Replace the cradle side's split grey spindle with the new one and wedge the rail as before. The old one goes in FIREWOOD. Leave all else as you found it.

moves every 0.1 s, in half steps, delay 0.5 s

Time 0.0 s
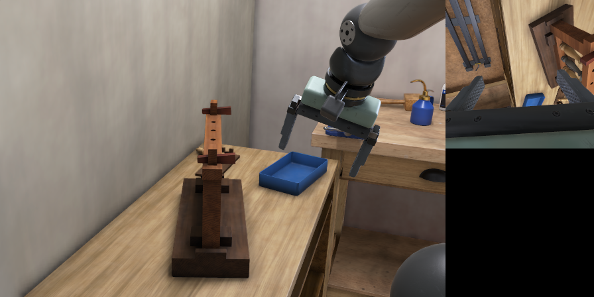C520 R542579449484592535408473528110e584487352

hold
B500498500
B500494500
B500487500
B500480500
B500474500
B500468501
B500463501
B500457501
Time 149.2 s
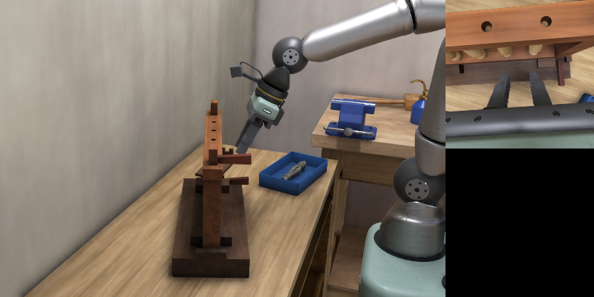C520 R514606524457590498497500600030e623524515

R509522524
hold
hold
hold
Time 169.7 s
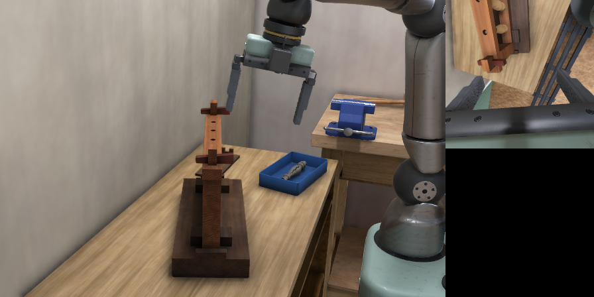C520 R522566467482598500598518502110e606525517

hold
hold
hold
hold
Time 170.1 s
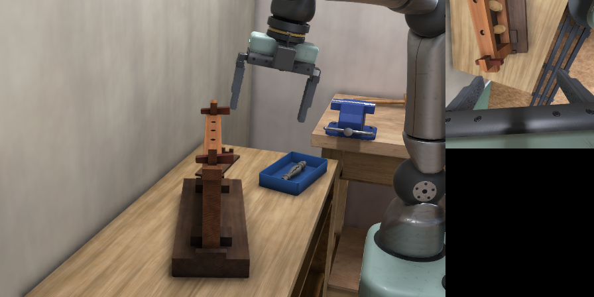C520 R523566467482598500598518502110e606525517

hold
hold
hold
hold
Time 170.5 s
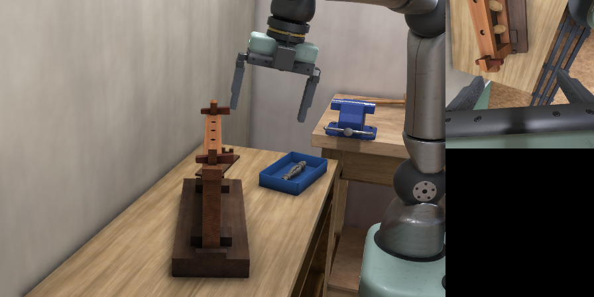C520 R523566467482598500598518502110e606525517

done
